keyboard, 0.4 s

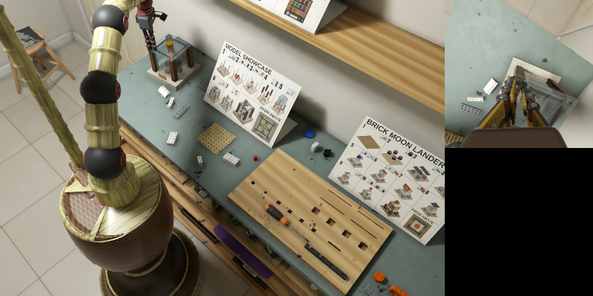R -338 1110 1400, 0 100 0, 17 0 99, 7. Base. Camera 1298, -1 81 59, 100 1 0

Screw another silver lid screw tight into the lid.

> a3 s4 e51 x7
